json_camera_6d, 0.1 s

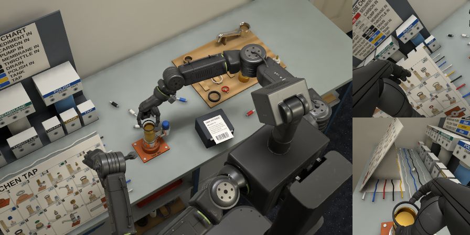R -103 26 1697, 2 89 46, -100 3 -2, 29, tips 13 11 104, 13 67 105, 6 38 54, -8 36 48, -18 35 43. L -233 159 1447, 0 55 83, 65 64 -42, 81, tips 13 10 103, 18 -89 104, 3 -90 105, -11 -90 102, -24 -88 86. Base. Camera 1597, 1 -55 -83
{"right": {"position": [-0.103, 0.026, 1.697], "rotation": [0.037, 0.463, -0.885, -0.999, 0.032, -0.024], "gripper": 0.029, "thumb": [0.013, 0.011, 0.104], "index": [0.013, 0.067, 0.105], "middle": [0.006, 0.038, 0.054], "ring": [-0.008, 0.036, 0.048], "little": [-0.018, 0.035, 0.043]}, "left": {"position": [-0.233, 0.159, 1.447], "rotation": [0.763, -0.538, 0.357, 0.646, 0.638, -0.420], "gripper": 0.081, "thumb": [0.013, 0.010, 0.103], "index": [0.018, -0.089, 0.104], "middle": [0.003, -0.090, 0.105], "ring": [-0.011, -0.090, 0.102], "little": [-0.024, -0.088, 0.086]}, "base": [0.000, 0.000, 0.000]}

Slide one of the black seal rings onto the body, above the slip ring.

{"right": {"position": [-0.104, 0.028, 1.701], "rotation": [-0.013, 0.463, -0.886, -0.993, 0.097, 0.065], "gripper": 0.014, "thumb": [0.014, 0.020, 0.103], "index": [0.013, 0.058, 0.104], "middle": [0.006, 0.038, 0.054], "ring": [-0.008, 0.036, 0.048], "little": [-0.018, 0.035, 0.043]}, "left": {"position": [-0.233, 0.159, 1.447], "rotation": [0.763, -0.538, 0.358, 0.646, 0.638, -0.419], "gripper": 0.081, "thumb": [0.013, 0.010, 0.103], "index": [0.018, -0.089, 0.104], "middle": [0.003, -0.090, 0.105], "ring": [-0.011, -0.090, 0.102], "little": [-0.024, -0.088, 0.086]}, "base": [0.000, 0.000, 0.000]}
